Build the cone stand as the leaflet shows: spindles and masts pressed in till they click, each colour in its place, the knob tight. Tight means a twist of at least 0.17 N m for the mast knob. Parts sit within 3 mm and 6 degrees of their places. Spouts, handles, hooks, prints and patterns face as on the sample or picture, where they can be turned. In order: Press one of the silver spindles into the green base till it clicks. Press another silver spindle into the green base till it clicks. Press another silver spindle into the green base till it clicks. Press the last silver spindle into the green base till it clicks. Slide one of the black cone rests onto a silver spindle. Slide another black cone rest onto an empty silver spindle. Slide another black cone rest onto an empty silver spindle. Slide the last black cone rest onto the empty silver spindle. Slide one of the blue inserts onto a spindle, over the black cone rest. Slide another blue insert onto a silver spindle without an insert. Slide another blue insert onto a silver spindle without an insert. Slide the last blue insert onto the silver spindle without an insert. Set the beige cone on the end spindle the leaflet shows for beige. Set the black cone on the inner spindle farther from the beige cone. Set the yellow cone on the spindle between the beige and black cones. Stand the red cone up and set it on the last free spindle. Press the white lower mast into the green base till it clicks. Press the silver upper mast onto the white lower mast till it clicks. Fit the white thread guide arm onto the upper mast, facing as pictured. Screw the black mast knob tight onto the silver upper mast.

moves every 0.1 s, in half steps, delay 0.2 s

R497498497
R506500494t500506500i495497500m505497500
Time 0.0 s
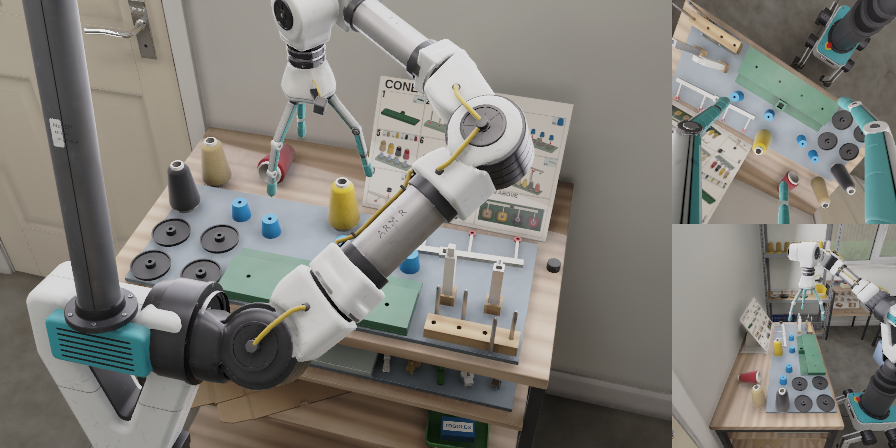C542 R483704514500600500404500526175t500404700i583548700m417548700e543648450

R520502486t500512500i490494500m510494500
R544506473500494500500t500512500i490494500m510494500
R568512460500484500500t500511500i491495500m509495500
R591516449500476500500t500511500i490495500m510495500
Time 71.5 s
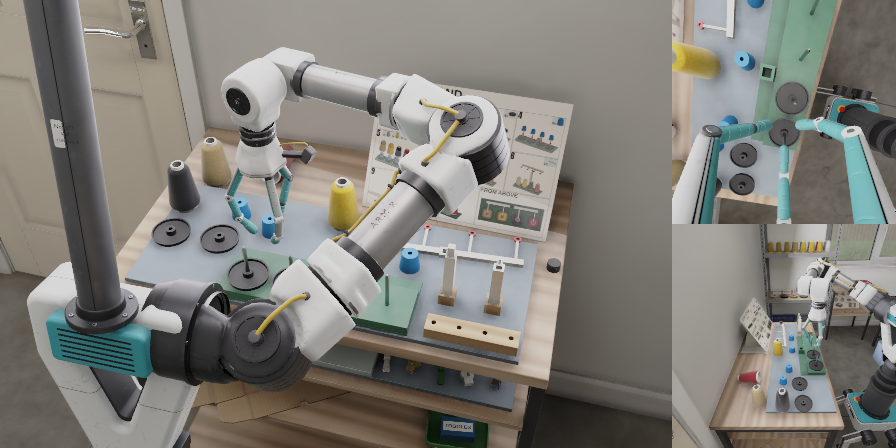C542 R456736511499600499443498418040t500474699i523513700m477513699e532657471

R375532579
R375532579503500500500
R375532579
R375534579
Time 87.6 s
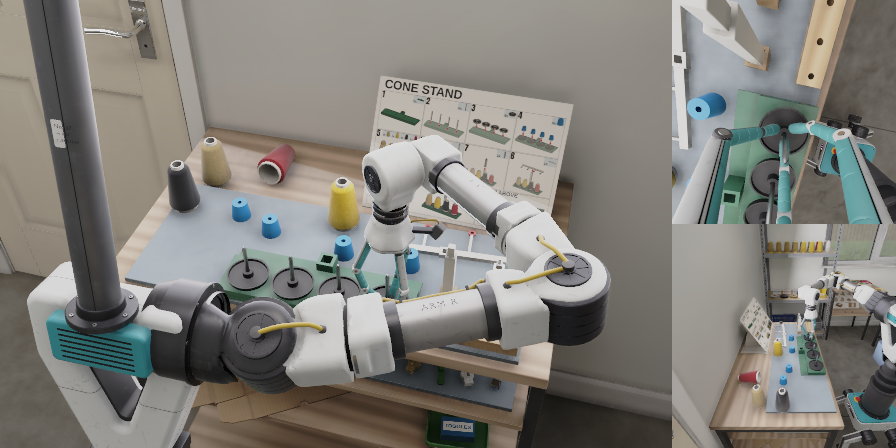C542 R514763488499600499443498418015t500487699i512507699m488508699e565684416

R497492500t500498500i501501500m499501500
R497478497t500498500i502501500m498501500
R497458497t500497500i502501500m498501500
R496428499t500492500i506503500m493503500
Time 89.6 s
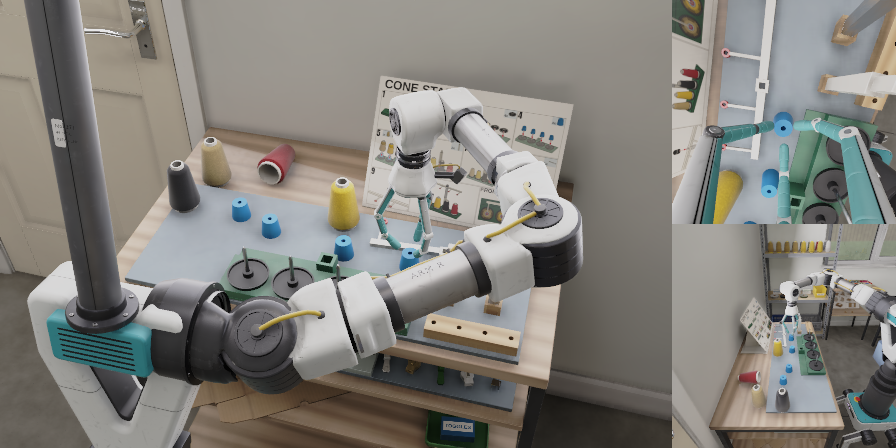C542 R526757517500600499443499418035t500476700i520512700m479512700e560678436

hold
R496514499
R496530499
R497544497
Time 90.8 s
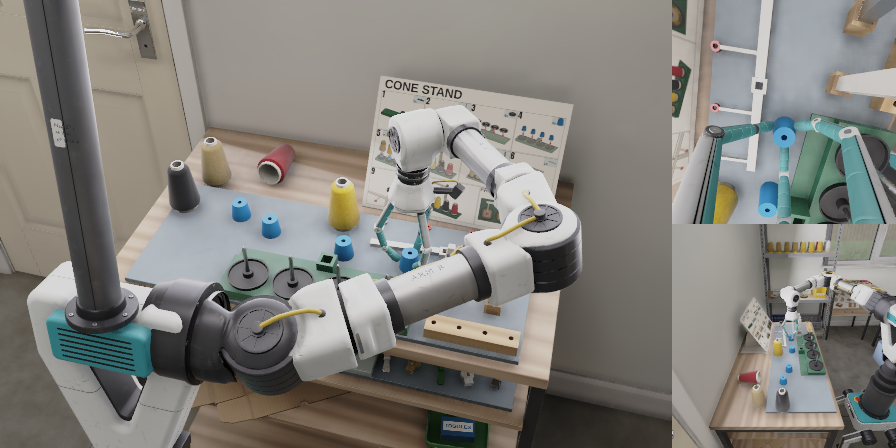C542 R526766518500600501443500418035t500476700i520512700m479512700e561681436

hold
Rt500501500i495497500m501500500
Rt500504499i494497498m505497498
Rt500508497i489494496m511494496
Rt500511497i488493495m513492496
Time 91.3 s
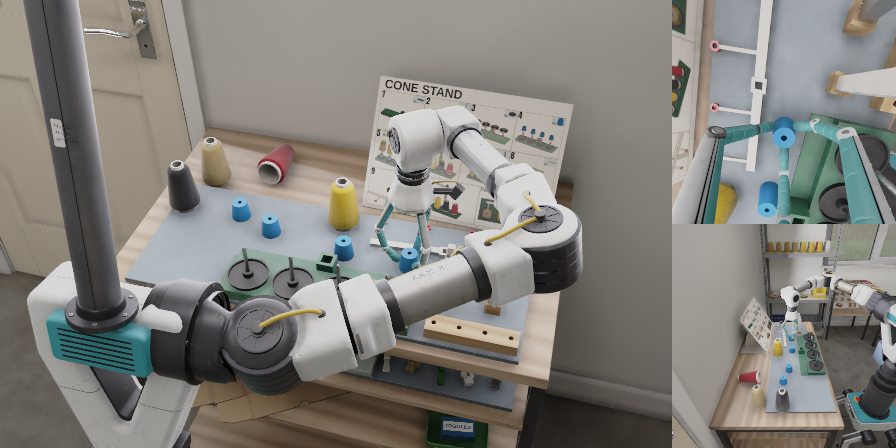C542 R526766517500600501443501418032t500478700i518511701m480512700e561681436

R497490497t500508497i491494496m511494496
R496474496
R490450484i490494497
R483426466t500508498i489494496m510493497
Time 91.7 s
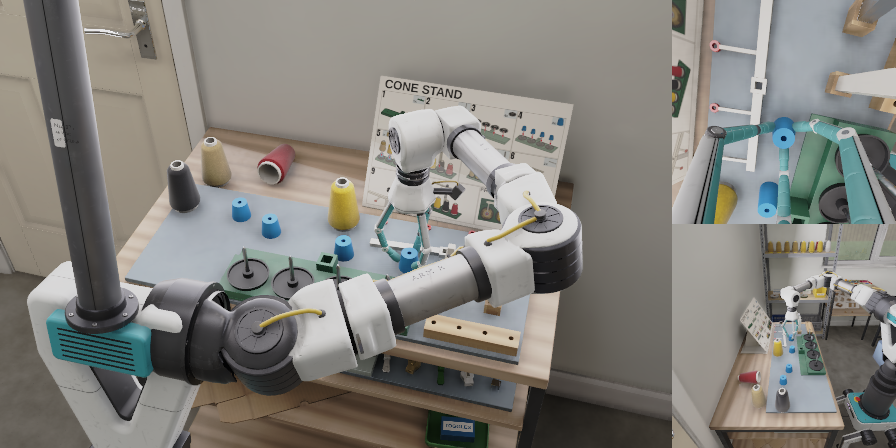C542 R526766517500600501443500418030t500479699i518510700m481511699e561681435

R475408446e507476459
R468398428m511493496
R462396417t500509498i489493496m512493496
R459400408i488493496m513492496
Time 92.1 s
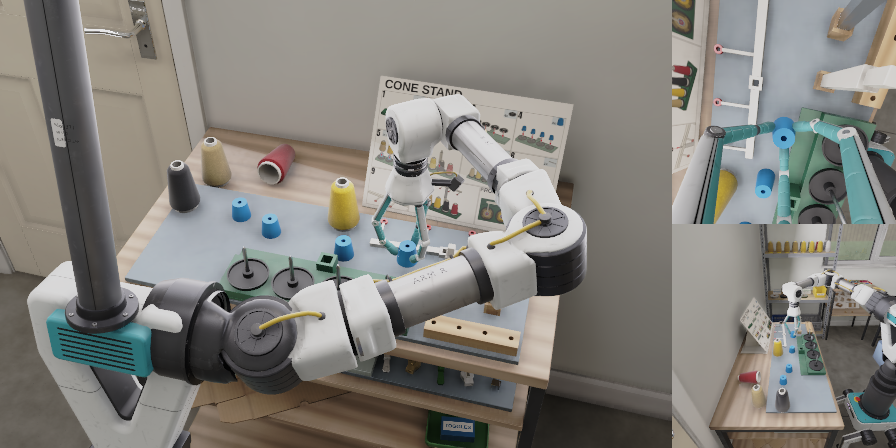C542 R524754512500600501443501418030t500479699i517510699m481511699e562677430

R458412404t500510498i487492496
R458430401497500500500t500511497m514491495
R463460415
R473494442i487492495
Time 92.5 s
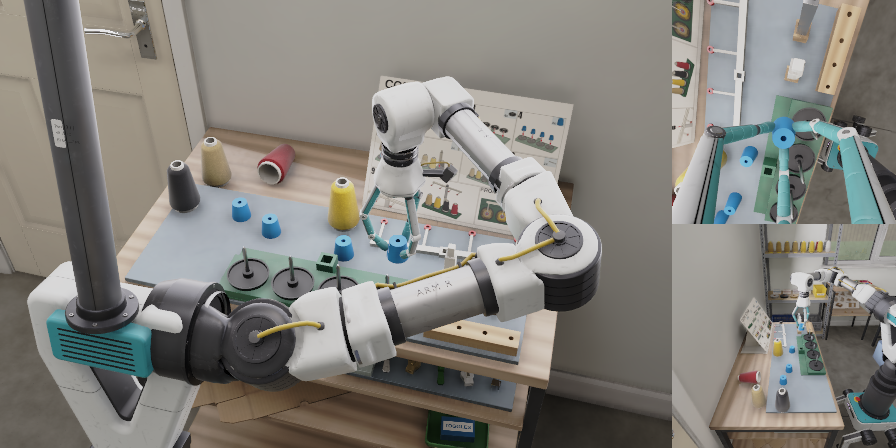C542 R518739498500600501443501418029t500479699i517510699m481511699e563676420

R484514467
hold
hold
hold
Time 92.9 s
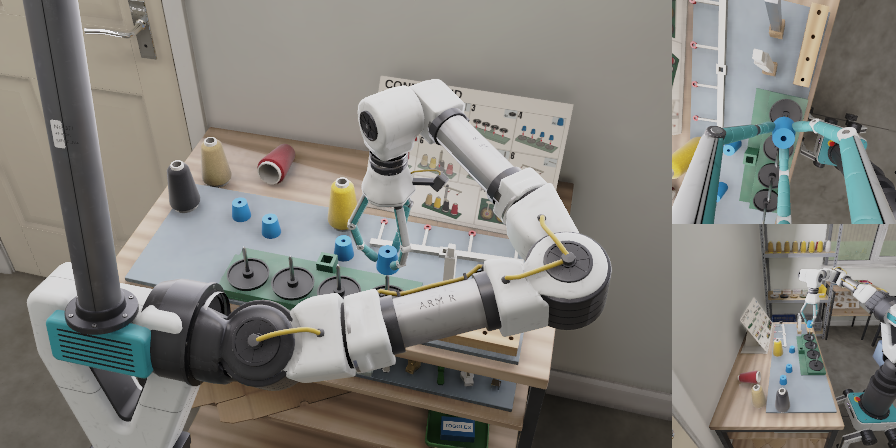C542 R514738488500600500443500418029t500479699i517510699m481511699e564677416

hold
R499510499501500501500e501504487
R500522500
R500538497503500503500
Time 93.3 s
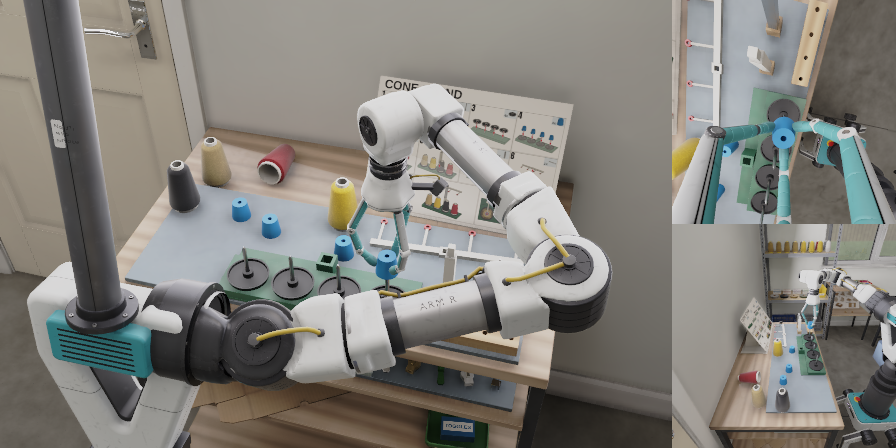C542 R514739488500600500443500418029t500479699i517510699m481511699e564678416

R499550499
R499564499
R496572499
R497566500
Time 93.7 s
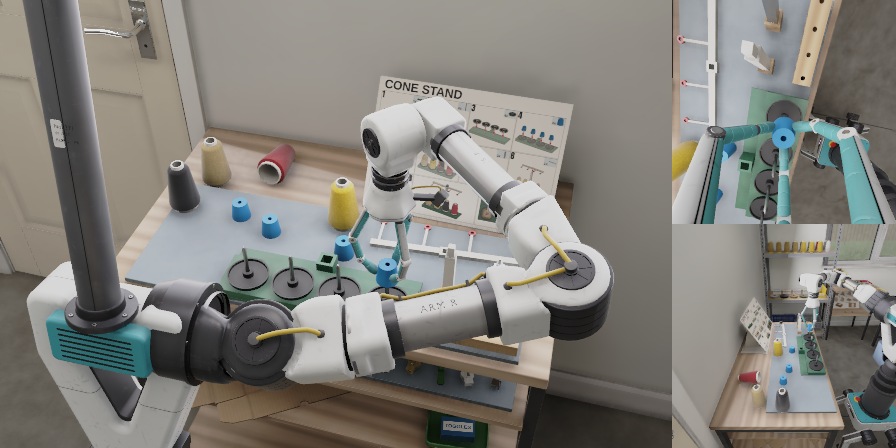C542 R514746488499600501443500418029t500479699i517510699m481511699e565680414

R496550499
R497530497
hold
hold
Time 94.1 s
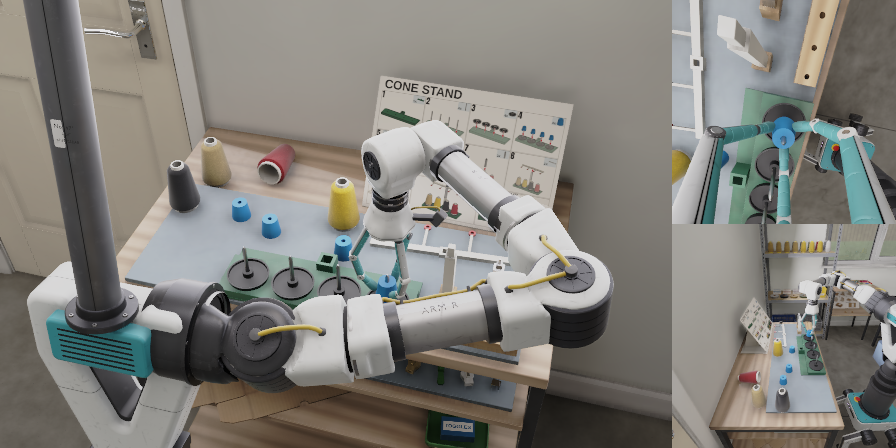C542 R514756488499600501443500418029t500479699i517510699m481511699e565683414

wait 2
R497498500t500508498i490494497m511493497
Rt500503499i497498499m504498499
R497496500t500499500i501500500m499500500
R497492500t500499500i501501500m499501500
R499476499t500498500i501501500m498501500
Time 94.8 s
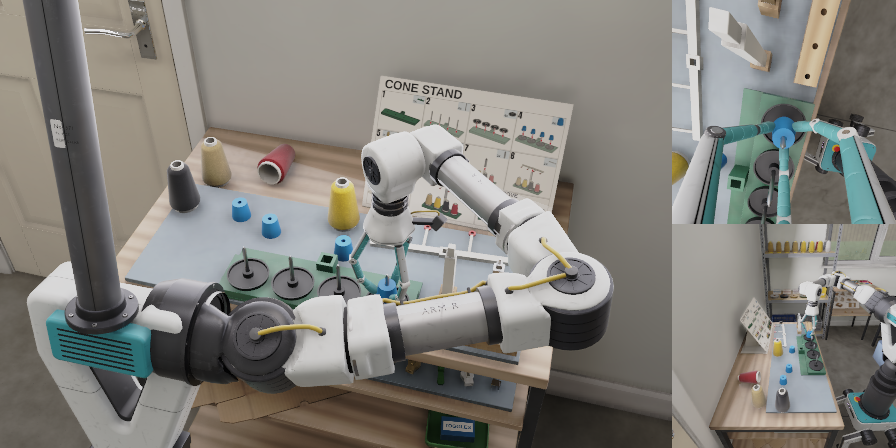C542 R514756488499600501443500418031t500478699i518511699m480512699e565683414

R499456499t500498500i502501500m498501500
R497424500t500494500i506503500m496502500
R492400508t500491500i509505500m492504500e493466510
R476408541t500492500e484450549
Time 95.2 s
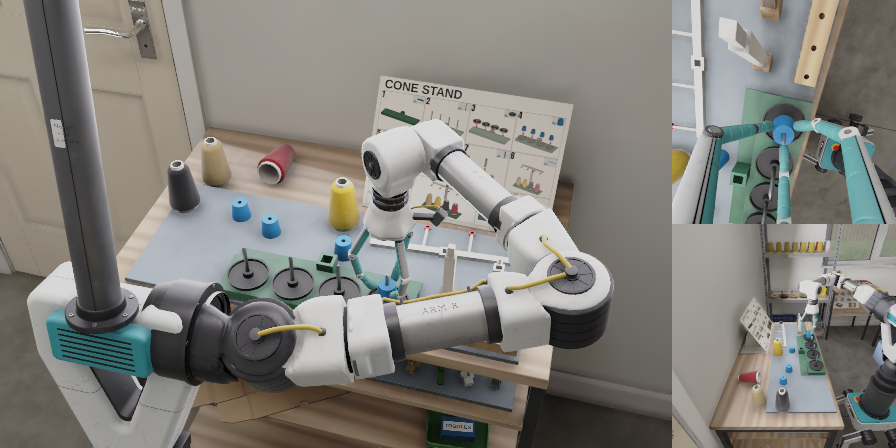C542 R514751488499600501443500418038t500475699i521512700m478513700e565682414

R458436576499500499500e479440586
R443480605
R436514620
R432538622500500497500
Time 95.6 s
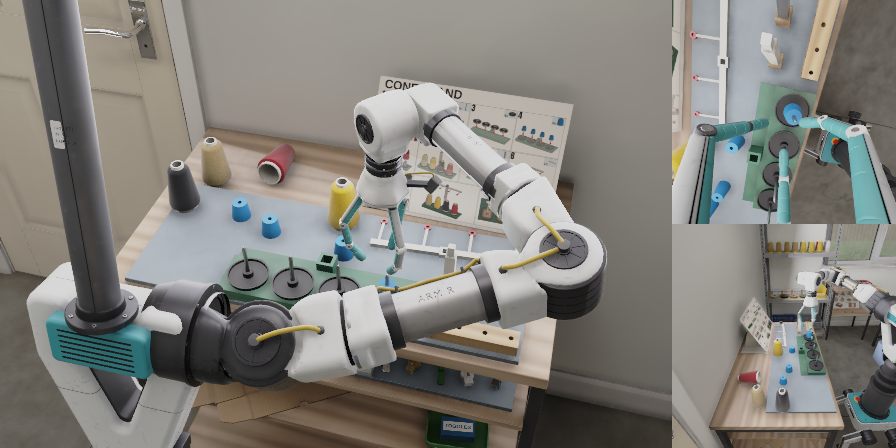C542 R509740498499600501443500418054t500467699i528516700m471517700e562673426

R433552620
R438562613e450500617
R445566600e452512605
R459564572e463516576
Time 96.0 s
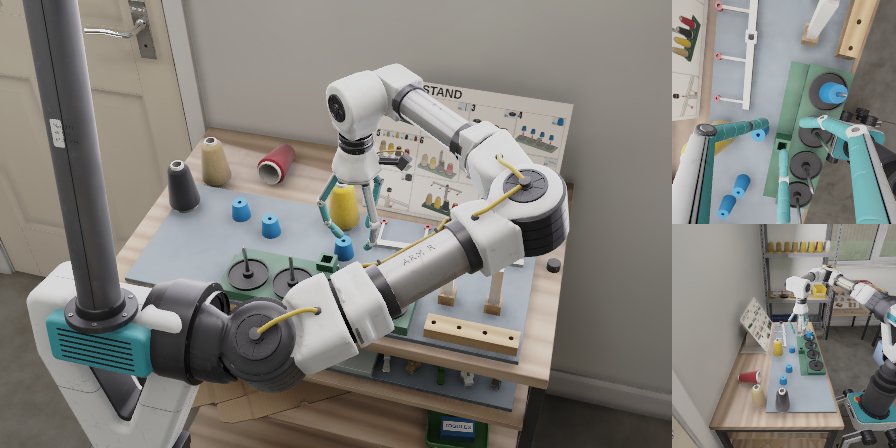C542 R499747517500600500443500418054t500467699i528516700m471517700e554670448

R475554545
R487536521
hold
R497504500500500500500
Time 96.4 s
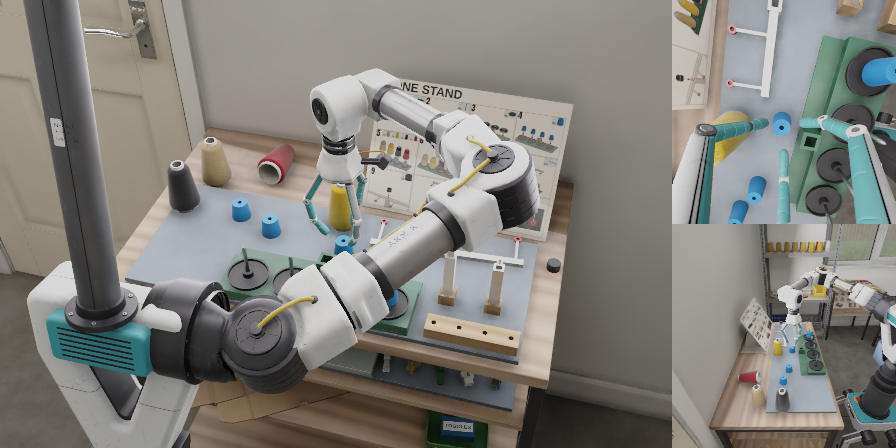C542 R494757527500600500443500418054t500467699i528516700m471517700e549672458

hold
hold
hold
R497514500t500504500i496497500m505498500
R497532500
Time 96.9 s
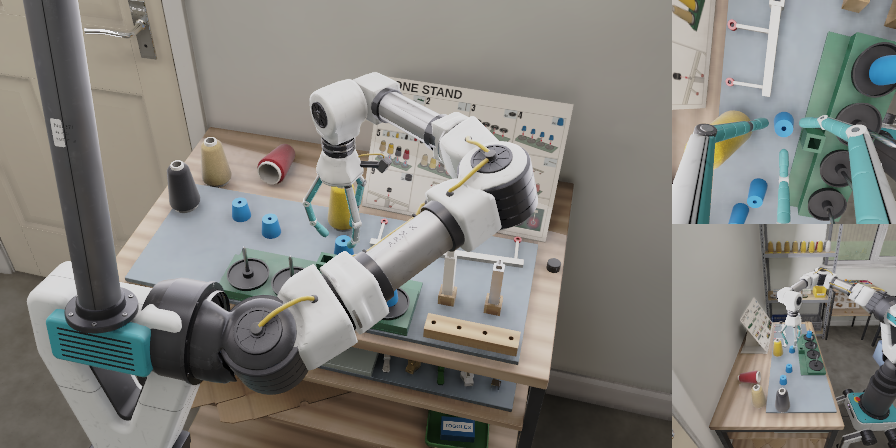C542 R494757527500600500443500418054t500467699i528516700m471517700e549672458

R496546499t500504500i496497500m505497500
R497546497t500504500i495498500m504497500
R497532497t500504500i495498500m504497500
Rt500504500i495498500m504497500
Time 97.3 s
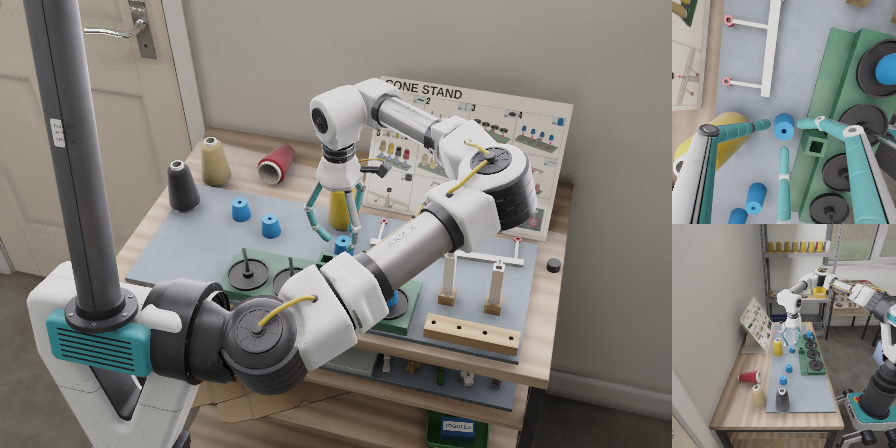C542 R494763527500600500443500418044t500471699i524513700m476514700e549675459

Rt500504500i496497500m505498500
Rt500504500i496497500m505498500
Rt500504500i496497500m505498500
Rt500503499i495498498m504497498
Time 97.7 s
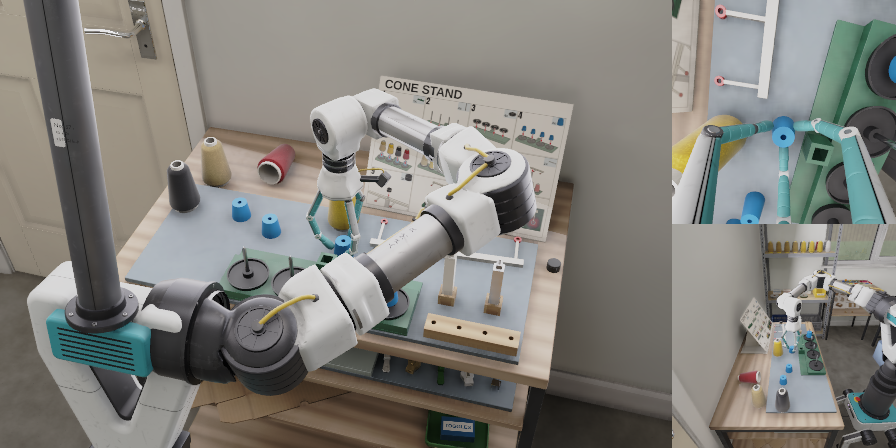C542 R494766527500600500443500418033t500476699i519511700m481511700e549676459

Rt500506498i490495496m509494496
R497496500t500511496i485492494m514491494
R497482500i487492495m514492495
R497462497t500510497
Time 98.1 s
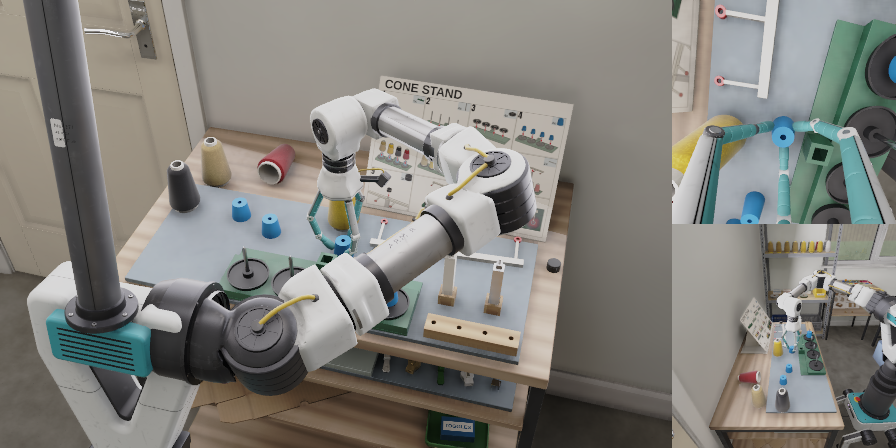C542 R494766527500600500443500418030t500477699i517510699m482510699e549676459

R497430489
R496406476e509460469
R496394450
R493394425
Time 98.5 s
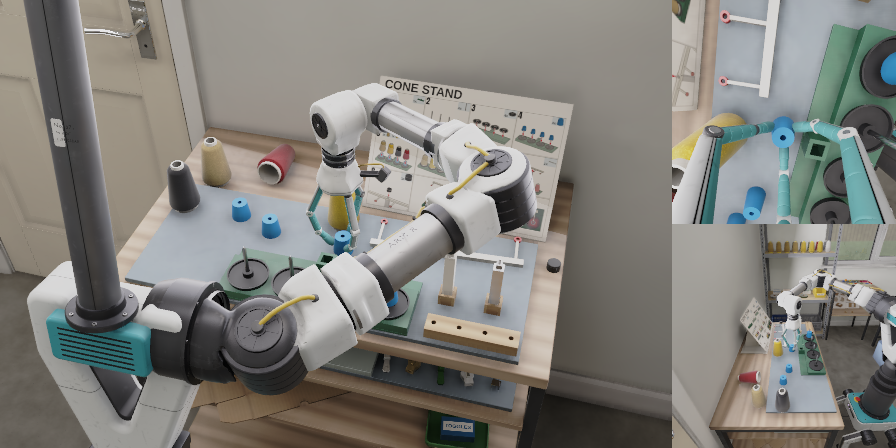C542 R494760527500600500443500418029t500478699i517510699m482510699e549673457

R493404400
R490416385
R489434378
R489452384e528494424
